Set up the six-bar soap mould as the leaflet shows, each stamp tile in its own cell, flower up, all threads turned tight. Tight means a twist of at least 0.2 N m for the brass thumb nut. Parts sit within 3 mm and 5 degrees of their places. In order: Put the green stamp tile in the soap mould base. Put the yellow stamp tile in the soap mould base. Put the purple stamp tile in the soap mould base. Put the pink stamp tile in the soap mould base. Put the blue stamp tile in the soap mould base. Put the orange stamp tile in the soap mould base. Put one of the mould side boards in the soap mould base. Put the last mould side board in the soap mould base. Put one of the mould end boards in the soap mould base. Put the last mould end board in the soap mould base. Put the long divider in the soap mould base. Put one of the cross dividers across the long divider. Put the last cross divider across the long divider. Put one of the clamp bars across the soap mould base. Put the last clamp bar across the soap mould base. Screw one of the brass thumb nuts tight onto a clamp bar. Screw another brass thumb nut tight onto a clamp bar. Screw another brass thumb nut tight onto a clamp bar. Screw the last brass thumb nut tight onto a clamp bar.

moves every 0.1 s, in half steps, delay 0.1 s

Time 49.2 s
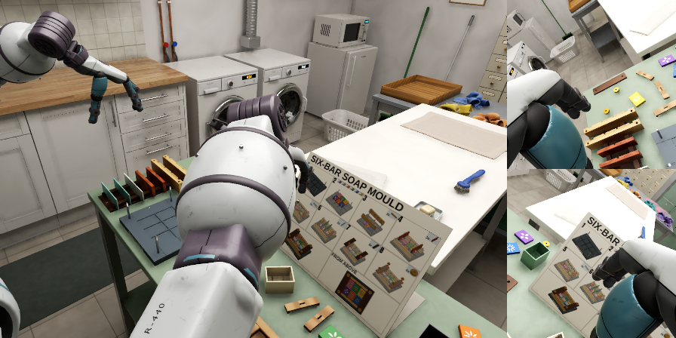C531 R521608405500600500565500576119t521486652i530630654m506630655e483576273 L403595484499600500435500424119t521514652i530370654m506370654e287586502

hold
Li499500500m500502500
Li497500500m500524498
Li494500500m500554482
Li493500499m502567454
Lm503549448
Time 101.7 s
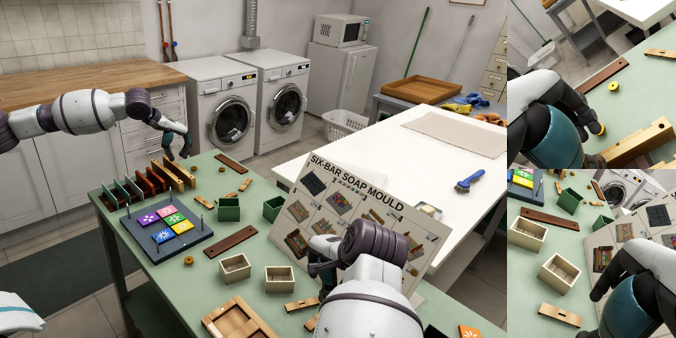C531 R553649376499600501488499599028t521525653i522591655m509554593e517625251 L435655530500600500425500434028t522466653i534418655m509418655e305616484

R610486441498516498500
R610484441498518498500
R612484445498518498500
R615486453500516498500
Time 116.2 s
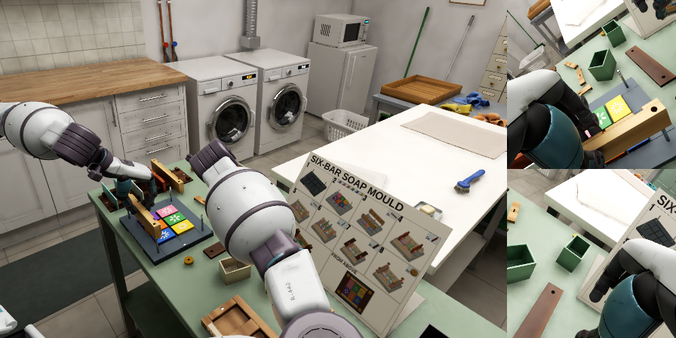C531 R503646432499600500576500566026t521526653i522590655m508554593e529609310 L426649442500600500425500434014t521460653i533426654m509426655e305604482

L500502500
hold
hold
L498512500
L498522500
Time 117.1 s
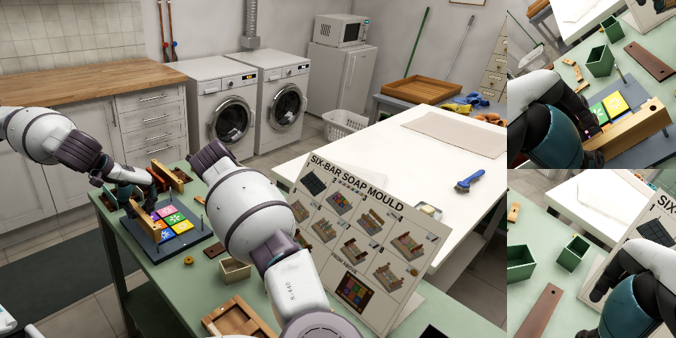C531 R503646432499600500575500566026t521526653i522590655m508554593e529609310 L426653442500600500425500434014t521460653i533426654m509426655e305606482

L502498500
L504496502
L502496502
L498498502
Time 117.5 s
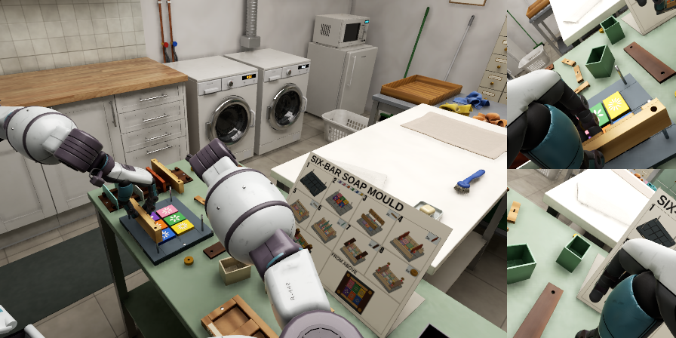C531 R503646432499600500576500566026t521526653i522590655m508554593e529609310 L426653442500600500425500434014t521461653i533426654m509426655e305606482

L496498500
L494498498
L496498496e496496500
L500500496e498492500
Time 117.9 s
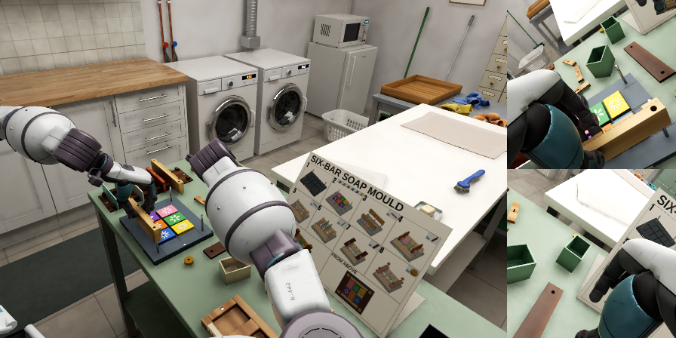C531 R503646432499600500576500566026t521526653i522590655m508554593e529609310 L425652442500600500424500434014t521460653i533426654m509426655e305606482

L502500496
L504500496
L504498498
L504498502
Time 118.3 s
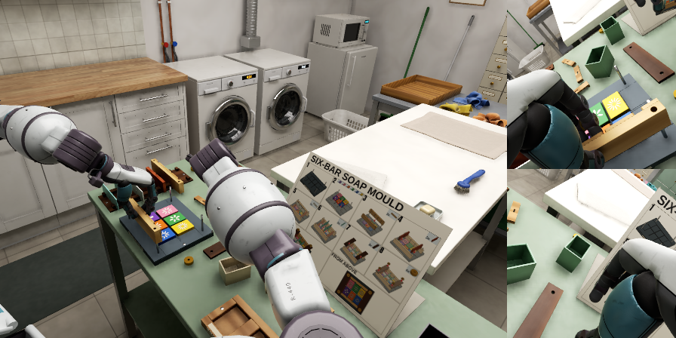C531 R503646432499600500576500566026t521526653i522590655m508554593e529609310 L426653441500600500425500434014t521461653i533426654m509426655e305605482

hold
L500500504
L498502502500500498500
L496502500
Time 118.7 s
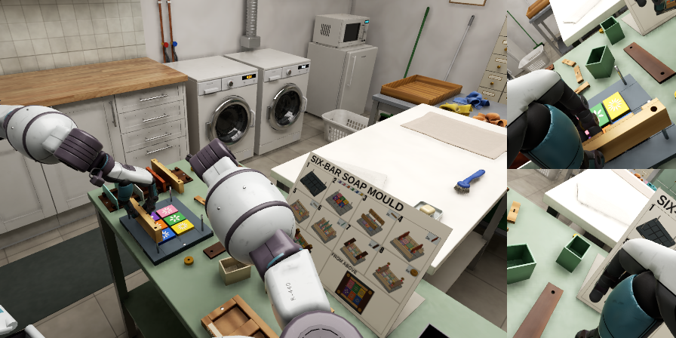C531 R503646432499600500576500566026t521526653i522590655m508554593e529609310 L426652442500600500425500434014t521461653i533426654m509426655e305605482

L498502498
hold
hold
L500500500
hold
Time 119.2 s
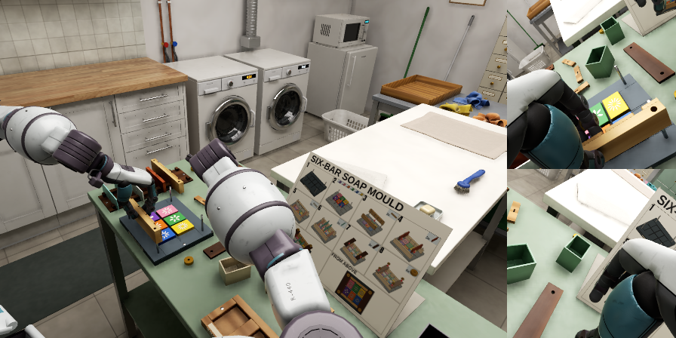C531 R503646432499600500576500566026t521526653i522590655m508554593e529609310 L426653442501600500425501434014t521461653i533426654m509426655e305605482

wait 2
L500514500
L500530500
L500540502
L500542500
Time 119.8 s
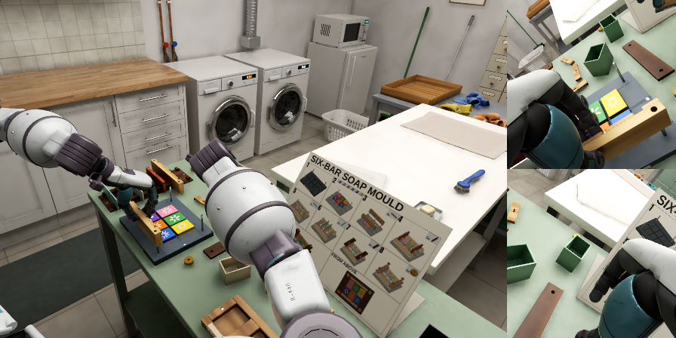C531 R503646432499600500576500566026t521526653i522590655m508554593e529609310 L426657442501600500425501434014t521461653i533426654m509426655e305609483

L500536500e500514502
L500524500
L498512498
hold
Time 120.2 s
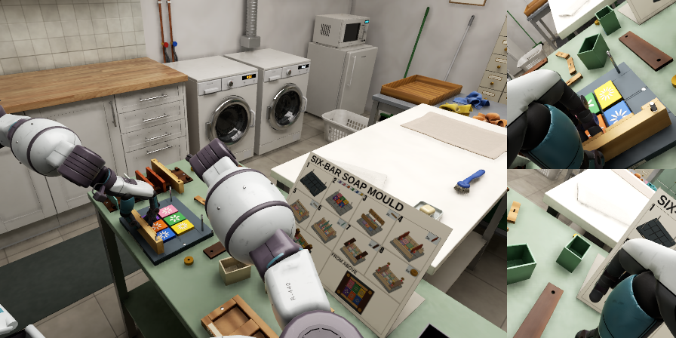C531 R503646432499600500575500566026t521526653i522590655m508554593e529609310 L426664442501600500424501434014t521461653i533426654m509426655e305611483

L500502500
hold
Lt501488497i500506498m500506497
Lt500496499i500502499m500502499
L500500500t500501500i500499500m500499500
hold
Lt500501500i499499500m500499500
Li500499500m500499500
L500496502t500503500i500497500m500497500
L500482504t500504500i500496500m500496500
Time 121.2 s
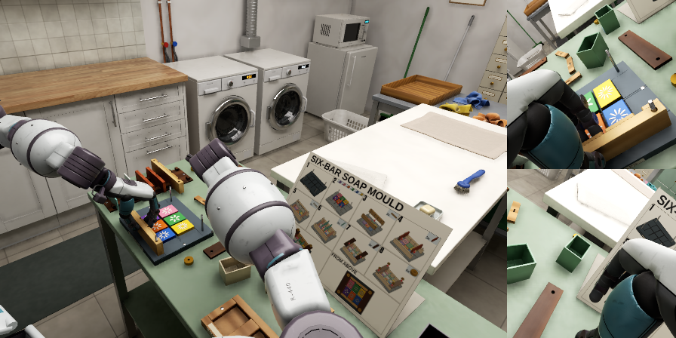C531 R503646432499600500576500566026t521526653i522590655m508554593e529609310 L426664442501600500425501434018t521463653i533424655m509424655e305611483

L501466514t500504500
L499462546t500502500i500497500m500496500
L499464582t500499500i500498500e454492491
L499476608t500499500e450502491
